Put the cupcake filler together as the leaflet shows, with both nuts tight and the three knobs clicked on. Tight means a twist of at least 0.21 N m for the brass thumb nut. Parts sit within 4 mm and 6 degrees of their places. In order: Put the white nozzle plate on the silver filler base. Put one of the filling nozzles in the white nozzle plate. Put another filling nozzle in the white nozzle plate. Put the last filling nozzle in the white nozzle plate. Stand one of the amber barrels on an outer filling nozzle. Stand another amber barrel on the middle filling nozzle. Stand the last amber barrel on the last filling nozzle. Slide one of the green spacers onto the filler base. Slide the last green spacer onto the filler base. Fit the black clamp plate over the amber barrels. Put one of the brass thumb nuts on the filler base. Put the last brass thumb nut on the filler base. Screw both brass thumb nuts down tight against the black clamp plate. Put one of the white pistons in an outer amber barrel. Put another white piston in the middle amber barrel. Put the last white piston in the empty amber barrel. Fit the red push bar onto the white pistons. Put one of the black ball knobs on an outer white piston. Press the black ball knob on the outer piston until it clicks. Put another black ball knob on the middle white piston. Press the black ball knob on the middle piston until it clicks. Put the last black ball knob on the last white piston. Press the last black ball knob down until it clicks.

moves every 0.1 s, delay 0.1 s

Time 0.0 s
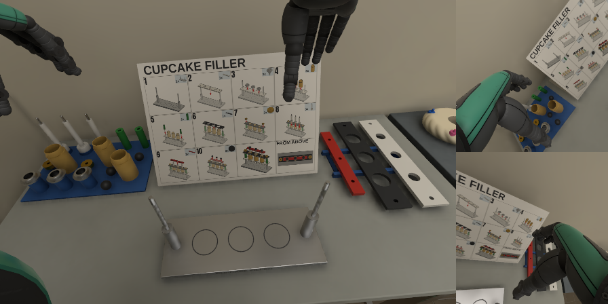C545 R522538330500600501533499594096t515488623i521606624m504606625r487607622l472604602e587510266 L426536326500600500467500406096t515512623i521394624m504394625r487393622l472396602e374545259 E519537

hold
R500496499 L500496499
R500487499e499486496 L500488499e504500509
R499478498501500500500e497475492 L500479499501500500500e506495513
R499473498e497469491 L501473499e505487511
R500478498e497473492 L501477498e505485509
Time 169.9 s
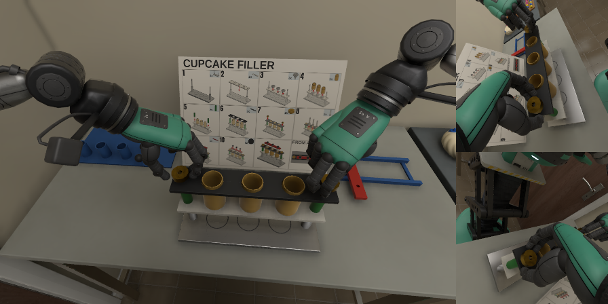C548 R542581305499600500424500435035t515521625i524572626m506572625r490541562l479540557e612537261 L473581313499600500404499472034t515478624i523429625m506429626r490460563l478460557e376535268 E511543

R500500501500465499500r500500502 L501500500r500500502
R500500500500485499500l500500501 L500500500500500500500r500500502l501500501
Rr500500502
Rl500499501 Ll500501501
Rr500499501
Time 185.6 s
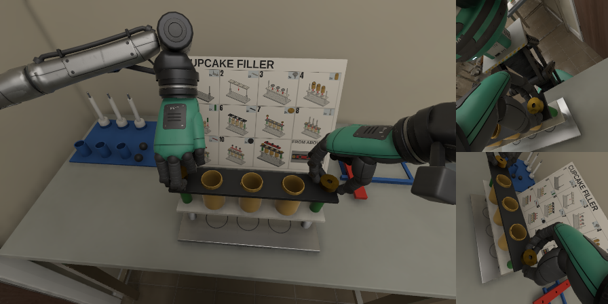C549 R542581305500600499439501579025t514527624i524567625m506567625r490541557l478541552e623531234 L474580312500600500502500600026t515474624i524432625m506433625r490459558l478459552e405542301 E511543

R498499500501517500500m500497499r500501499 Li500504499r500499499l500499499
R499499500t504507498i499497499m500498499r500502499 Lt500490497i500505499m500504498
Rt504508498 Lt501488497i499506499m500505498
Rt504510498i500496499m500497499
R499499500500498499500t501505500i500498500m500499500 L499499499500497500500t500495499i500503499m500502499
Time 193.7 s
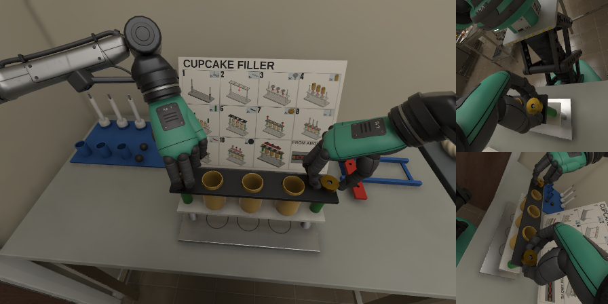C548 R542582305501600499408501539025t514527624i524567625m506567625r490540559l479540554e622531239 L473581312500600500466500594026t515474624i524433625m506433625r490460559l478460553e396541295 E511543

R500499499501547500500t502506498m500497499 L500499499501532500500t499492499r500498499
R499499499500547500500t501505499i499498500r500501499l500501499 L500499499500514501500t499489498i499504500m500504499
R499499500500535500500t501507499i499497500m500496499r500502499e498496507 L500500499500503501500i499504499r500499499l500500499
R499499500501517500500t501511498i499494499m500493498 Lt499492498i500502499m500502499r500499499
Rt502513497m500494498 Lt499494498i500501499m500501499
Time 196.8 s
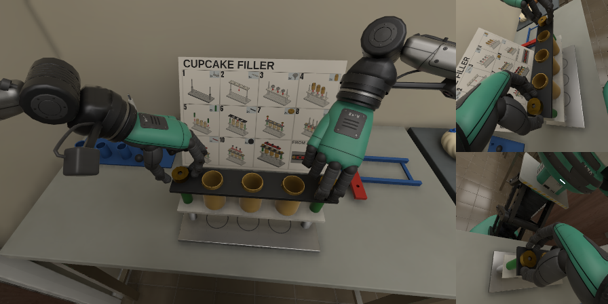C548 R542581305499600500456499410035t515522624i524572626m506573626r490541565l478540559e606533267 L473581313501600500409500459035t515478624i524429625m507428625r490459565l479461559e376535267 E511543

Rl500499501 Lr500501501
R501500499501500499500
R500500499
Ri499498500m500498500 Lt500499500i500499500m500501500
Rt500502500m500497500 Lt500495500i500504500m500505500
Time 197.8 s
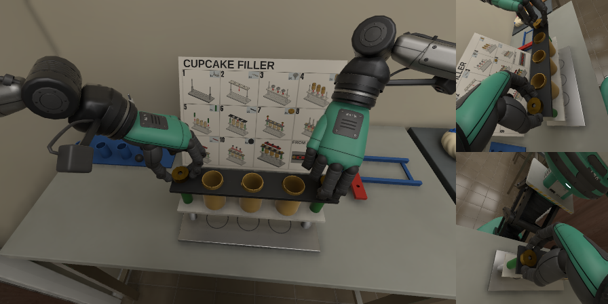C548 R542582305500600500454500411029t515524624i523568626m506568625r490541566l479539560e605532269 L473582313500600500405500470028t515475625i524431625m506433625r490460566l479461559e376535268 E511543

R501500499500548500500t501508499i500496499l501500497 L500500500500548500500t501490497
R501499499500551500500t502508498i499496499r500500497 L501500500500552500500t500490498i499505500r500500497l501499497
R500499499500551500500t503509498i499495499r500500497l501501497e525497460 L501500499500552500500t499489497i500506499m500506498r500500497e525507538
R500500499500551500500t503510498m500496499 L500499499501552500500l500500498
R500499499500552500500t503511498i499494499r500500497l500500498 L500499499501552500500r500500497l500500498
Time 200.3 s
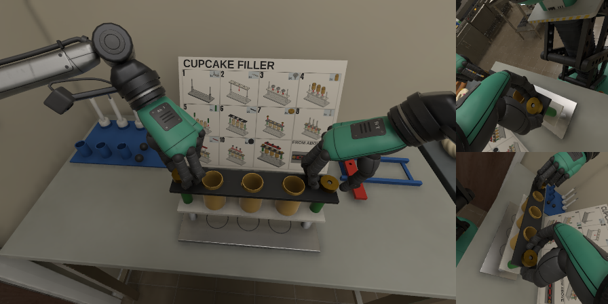C548 R542582305501600499402501519033t515522624i523571626m506571625r490542558l478541553e622530240 L473581312499600500418500557032t515477624i524429625m507430625r490458556l478458551e388540287 E511543

R500500500500447501500m501501500l500499503e481502541 L500500500500447500500t500501500r500501507l501502506
R500500500500448501500r500500502l500500503 L500499499500447500500t500501500r500501505l500501503
R500500500500449500500r500500502l500500502 L500499499500449499500r500501505l500500503
R500500500500449500500r500500502e473499537 L501499499501462499500r500500502l500500502
R500500500500449500500r500500502 L501499499501482499500r500500502l501501502
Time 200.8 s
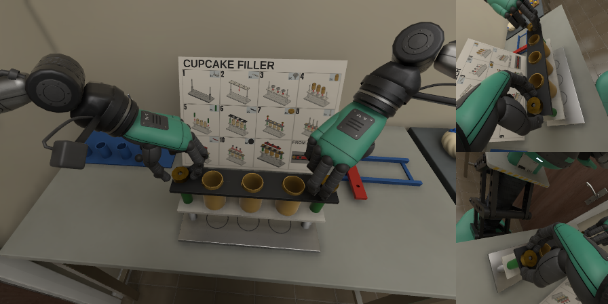C548 R542582305499600500427500431035t515522624i523572626m507572625r490541563l478540558e612532260 L473582313500600499405500468035t515478624i524428625m507428625r490460565l478460557e376535269 E511543

R500500501501461499500r500500502l501500501 Ll501500501
R500501501500481499500 Ll501500501
R501500500
Rr500499501l500499501
hold
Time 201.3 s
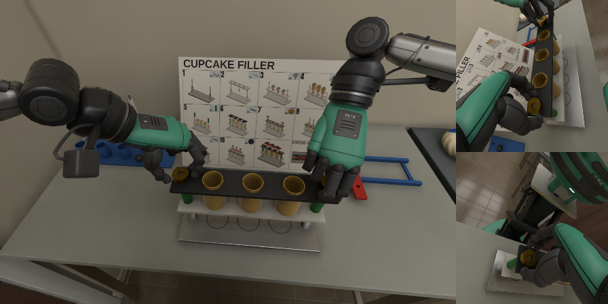C548 R542582305500600499464499407035t515522624i523572626m507572625r490541565l479540559e604532270 L473582312500600500408500460035t515478624i524428625m507428625r490460566l479461559e376535267 E511543

hold
hold
R500500501
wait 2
Ri500498500 Li500499500
Rt500505500i500495500m500495500 Lt500496500i500504500m500504500
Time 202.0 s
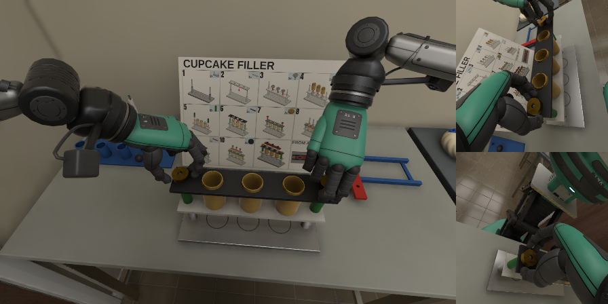C548 R542582306500600500464500407035t515522624i523572626m507572625r490540566l478539560e603532270 L473582312500600500408500460035t515478624i524428625m507428625r490460566l479461559e375535267 E511543

R500500500501502500500 L500500500500502500500
R500500500501507500500 L500500500500507500500t500496500m500504500
R500500500500513500500t500503499i500497499m500499499e507497493 L500499500500513500500t500499500i500499500m499500500
R500500500500528500500t501508498i500495498m499497498r500500498l501501498 L500500500500528501500t501494499i499501500m500502499r500500498l500500499
R501499500500543500500t502513497i499493498m499495498r500500497 L500500501500543501500t501488497i499504499m500505498r500500497l500500497
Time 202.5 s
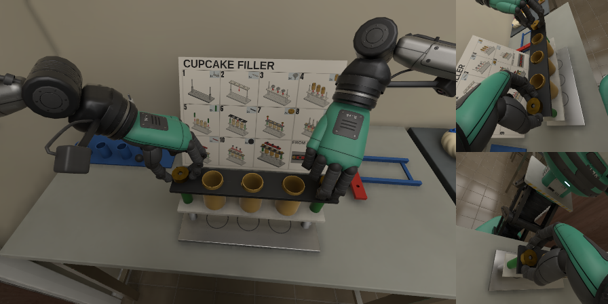C548 R542582306500600500451500413027t515526624i524567625m507568625r490540566l478539560e605532269 L473581312500600500403500474029t515475624i524431625m506431625r490460566l479461559e376535268 E511543

R501499500500550500500t502510498i499495499m500496499r500500497l501501497e527500465 L500500500500550500500t501487497i499506499m500506498
R500499500500551500500t502508498i499495499r500500497 L501500500500552499500t500488497i500507499m500506499r500500497l501500497e520507535
R500499499500551500500t502509498i499493499m500496499r500500497l500500498 L501500499500552500500r500500497
R500499499500551500500t501510498r500500497l500500498 L500500499500552500500t499488497l501499498
R500499500500551500500t501511497i499493498r500500497l500500498e517495460 L500500499500553500500m500505498r500500497l500500498
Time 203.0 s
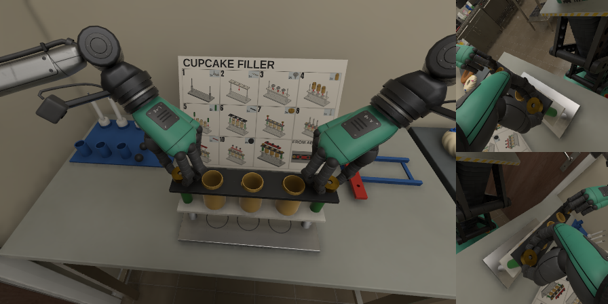C549 R542582305501600500401501485025t515527624i524567625m506567624r490540561l479540556e618531251 L473581312500600500420500560025t516473624i524433625m506433625r490460561l479461555e385538284 E511543

R500499500500551500500l500501498 L500500499500552501500t499489498i499504499l500500498
R500499500500550500500t502510497i499494498m500497499r500501497l500501498 L500500499501550501500t500491498i499503499m500504499r500499497l500500498
R500499500500548500500t502509498l500501498 L500500499501548501500t500493498i499502499m500502499l500499498e532500525
R499499500501547500500t502510498l500501498 L500500499500533501500t500494499i500501500m500501500
R499499500501547500500t502511497r500501499 L500500499500514501500t499494499r499499499l500499499
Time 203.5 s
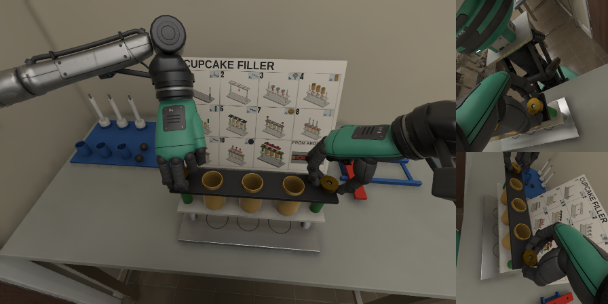C548 R542582305501600499427501568025t515526624i524566625m506566624r490541557l478541552e623530235 L474581312501600500497500600026t516474624i523433625m506434625r490459558l479460552e403541300 E511543

R499498500501535500500t502513497i499493498m500496499e498495506 Lt499491498i500502500m500502500
R499498500500517500500r499501499 Lt498490498m500502499r500499499l500499500
R500499501500505500500t503513497i499493499r499501499 Lt498492498r500499499
Lt498494498i500501499m500501499
Rt504512497i499495499m500497499r500501500 Lt498495499r500500501
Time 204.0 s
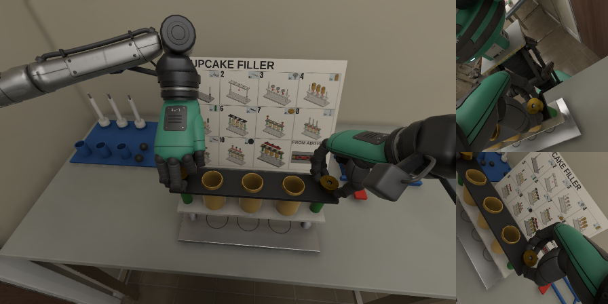C548 R542582305499600500459499591024t514526624i524565625m506566624r490542556l478542551e623529235 L474581312500600499503501600026t516474624i524433625m506434625r490458557l478458551e405541301 E511543

Rt503510498m500498500 Ll501501501
R500499500500498500500t501505499i499498499m500499500 L500500499501497500500t499497499i500500501m500501500l500500501
R500499500500494500500t499500500i500501500m500500499r500499500 L500500499501494500500t500499500m500500501r500500499l500500499
R500499500499483499500t500499500m500501500 L499500499500483501500t500501500i500499500m500499500l500499499
R500500500499468499500t500499500i500501500m500502500 L499500500500467501500t500501500i500498500m500498500
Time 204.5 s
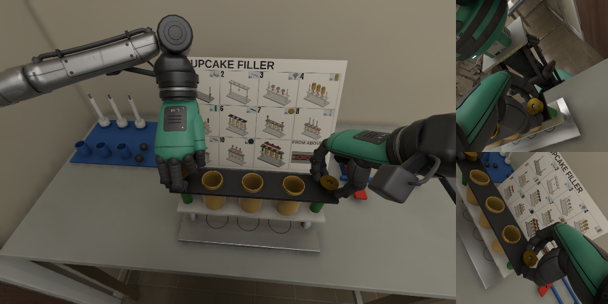C548 R542582305500600500453500588027t514525624i524567625m506566625r490542556l478542551e623529234 L474581312500600500496500600028t515476624i524433626m506433625r490458557l478458552e404541301 E511543

R500500500500458500500t500498500i500502500m500503500 L499500500500456500500t501502500i500497500m500497500
R500499500500454501500t500497500i500503500m500503500 L499500500500452500500t501502500i500497500m500497500
R500499500500452501500t500498500r500501500 L499500500500451500500m500497500r500500501l500501501e466493468
R500500500500449501500i500503500m500502500r500499502l500499501e491501529 L500500501500449500500i500498500r500502503l500502504
R499500499500448501500r500499506l501498505 L500500501500447500500r500501506l501502505
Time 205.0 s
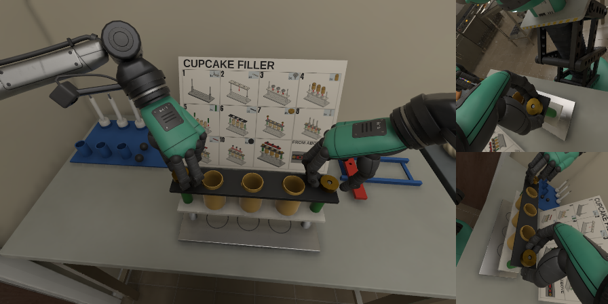C548 R542582306501600500405501530033t514522624i524570626m506570625r490542556l478542551e623530238 L474581312499600500425500567034t516478624i524429625m506429625r490458557l478459552e390540290 E511543

R499499499500447501500r500500505l500499503 L499499500500446499500t499500500m500499500r500501504l500501503
R500500499500447500500r500499503l501498504e479501542 L499499499501447499500l500500502
R500500500500448500500t501500500m500501501r500500502l501498503 L500499499501448499500r500500502l500500502
R500500500500449500500r500500502 L501499500500452499500
R500500500500449500500r500500503l500500502e472499536 L501499500500470499500r500500502
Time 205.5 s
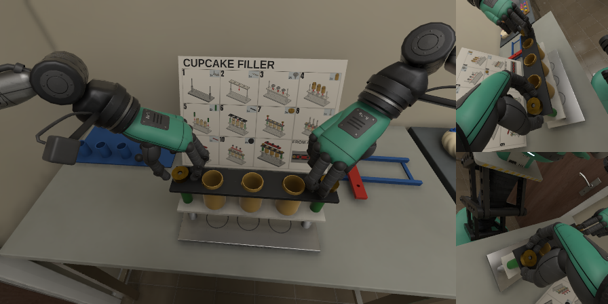C549 R542581305500600500420500440035t515522624i524572626m506572625r490541562l479538557e614531258 L473581312500600500403500477035t515478624i524428625m506428625r490460563l478460557e377535270 E511543

R500500500500452500500 Lr500500502l500500502
R500500500500469499500r500500502 L500500500500498500500r500500502
R500500500500488499500r500500502l500501501 Lr500500502l501500501
R501500500 Ll501501501
hold
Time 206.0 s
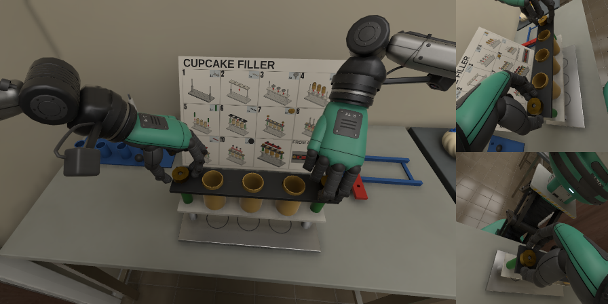C549 R542582305500600499464499407035t515522624i524572626m506572626r490541566l478539559e604531270 L474582312500600500409500460035t515478624i524428625m506428625r490460566l479460559e376535267 E511543

hold
hold
Rt500504500i500495500m500495500 L500499500500501500500t500495500i500505500m500505500
R500500500501502500500 L500499500500502500500
R500500500501506500500t500504500 L500500500500506500500t500499500i500501500m501500500
R500499499500513500500t500503499m500498499r500500499 L500500500500513500500t500495499i499501500m500500499r500500499l500500499
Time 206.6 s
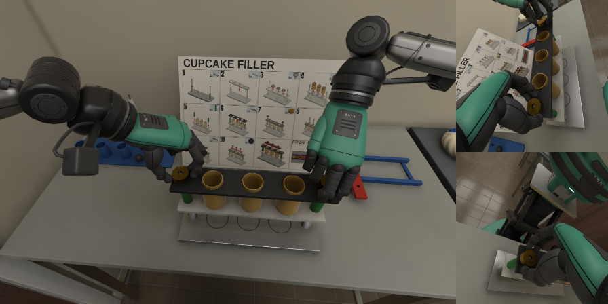C549 R542582305500600500463500407029t515524624i524568626m506569626r490541566l478539559e604531270 L474581312500600500408500461029t515476625i524432626m506432625r490460566l479461560e376535267 E511543

R501499499500529500500t501508498i499496499m500496498r500500497l501500498e515498484 L500500500501529500500t501490498i499503499m500503499r500500497l500500497
R501500500500543500500t502514497i499494498m500494498 L500500500501543500500t501486496i499506498m499506498l501500497
R501500500500550500500i499494498m500495498r500500497l501500497 L501500500500550500500r500500497e518506533
R501499499500551500500t502513497i499494498m500494498r500500497 L501500500500552500500t499487497i499507499m500506499r500500497l501499497
R500499499500552500500i499493498r500500497l501500498 L501499500500552500500
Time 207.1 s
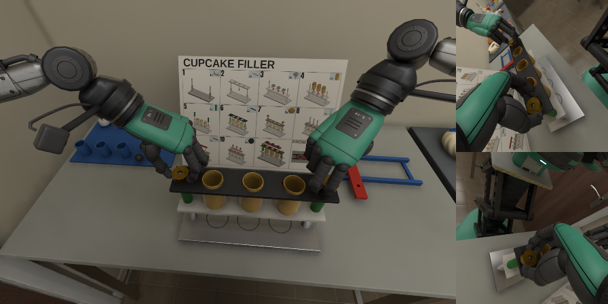C549 R542582305501600500419501442025t515527624i524567625m506566625r490541563l479539557e613531259 L473581312500600500401500517025t516473624i523433625m506433624r490460563l479461557e380537276 E511543

R500500499500552500500r500500497l500500498e521496458 L501499500500552500500r500500497l500500498
R500499499500552501500t503512498i499494499r500500497l500500498 L501499499500553501500i500506498m500505498r500500497l500500498e535505539
R500499499500551500500t503511498m500495499l500500498 L501499499500553501500t498490498i500504499m500503499l500500498
R500499499500549500500i499495499r500501497l500501498 L501499499500551501500t498492498i500502499m500502499r499499497l500499498
R500499499501548500500t503507498i499496499m500497499l500501498 L501499499500548500500t498494499i500501500m500501500
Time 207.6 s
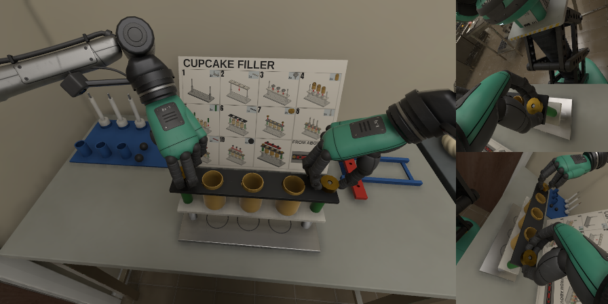C549 R542582305501600499405501531024t514527624i524566625m506566625r490540559l479540554e622529239 L474581312500600500457500590025t516474624i524434625m506433625r491460559l479460553e396540295 E511543

R500500498501547500500t502505499i499497499m500498499 L500499499500532500500t498495499r499498499l500499499e523497516
R500500498501546500500t502504499i499498499m500499499r499501500l500501500 L500499499500514501500m500501500r500499501l500499501
R499499499501535500500t502503500i500498500r499501501l500500501 Lt498495499l500500501
R499499500501517500500t502505499i500496499m500497499 Lt498496499i500501500r500500502l500500502
Rt503509498i499495499m500495499 Lt498497499m500500499r500500502
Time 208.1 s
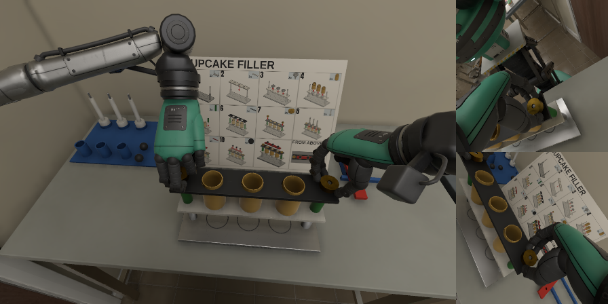C549 R542582305499600500456500590026t514526624i524567625m506567625r490542558l478541552e623529234 L474581312500600500503500600027t516474625i524433625m506432625r490458558l478459553e405540302 E511543

R500499499500501499500r500501499l500501499 Lr500500502l501501502
R500499499r500501498 Li500500499r500501502l501501502
Rt502508498 Lt499493499i500501500m500502500
Rt502507499 Lt499489497i499503499m500503499r500500499l500499499
Rt502506499i500497500m500497499 Lt500486497i499505499m500505499r500499497l500499498
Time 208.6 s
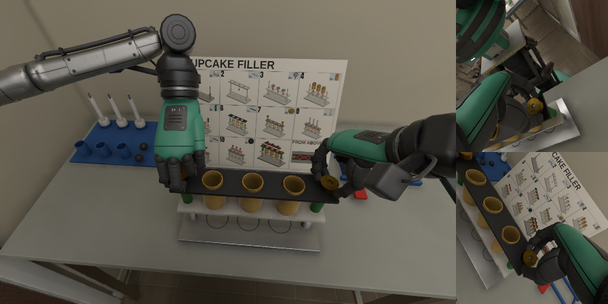C549 R542582305500600500460500591025t515526624i523566625m506566625r490543557l478542552e623529235 L474581312500600500502500600027t516474625i524433625m506432625r490459561l479460555e405540301 E511543

Rr500500501 Lt499487497
R500499498l501499501 Lt499489497r500499497l500499498
Rt501504499i500498499m500498499r500499502 Lt499490497i500503499m500503499l500499498
Rt501503499r500499502l501499502 Lt499492498l500499498
Ri499498499r500499503l501499502 Lt499493498i500502499m500502499r500499499
Rl500499502 Lt499491498m500503499
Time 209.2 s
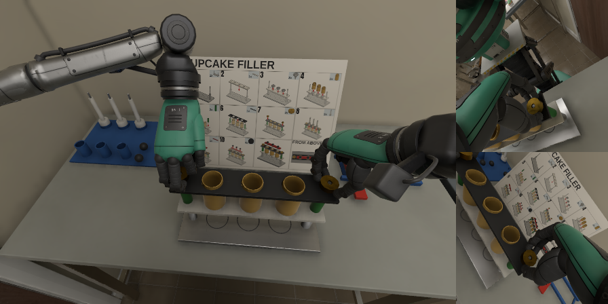C549 R542581305500600500460500591026t515526624i524567625m506567625r490542559l479541553e623529235 L474581312500600500502500600026t516474624i524433625m506433625r490458557l478458552e405540301 E511543

R500499499499499500500l500500501 L500499499500499500500t499493499m500502500
R500499499500496500500t500501500i500499500m500499500r500500499l500500499 L500499499500496500500t500498500i500501500m500501500
R500499499500490500500t500499500i501500500m500501500l500501499e501497496 L500499499500490500500t500501500i500499500m500499500r500501500
R500500498500475500500t500498500i501501500m500502500 L500500499501475500500t500501500m500499500
R500500499500462500500t500498500i500502500m500502500 L500500499501461500500t500502500i500498500m500498500
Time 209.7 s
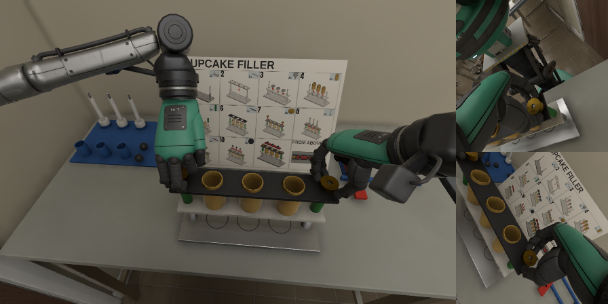C549 R542582305500600500453500588027t515525624i524568626m506568625r490541560l478540554e623529234 L474581312500600499495501600028t515475625i524433625m507432625r490457556l478458551e404540301 E511543

R499500500500456501500t500497500i500503500m500502500 L499500500500455500500t500502500i500497500m500497500
R500499500500454501500m500502500 L499500500500454499500
R500499500500452501500i500502500 L500500501500452499500
R500500500500450501500r500500502l501499502e491500530 L500500501500449500500t500501500i500499500r500502503l500502503
R500500500501448501500r500500503l501498503 L499499500500447500500m500499500r500501506l500501503
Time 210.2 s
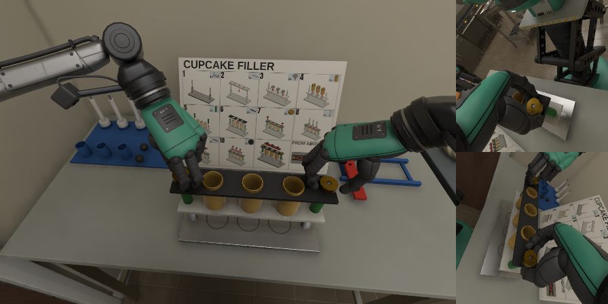C548 R542582305501600499405501531034t515522624i524571626m506572625r490541559l478541554e622530239 L474582312500600500426499567033t515478625i524430625m507429625r490458556l478458551e389540288 E511543

R500499501501447500500r500500503l501499504 L499499499500447499500i500499500r500501505l500501504
R499499500500448500500i499500500l500500504e478501542 L500499500500448499500
R500500500500449500500r500500502l500500502 L500499500500449499500r500500502l501502504
R500500500500449500500r500500502l500500501 L500499499500459499500r500500502
R500501500500448500500e471499536 L501499499500478499500r500500502l501501503
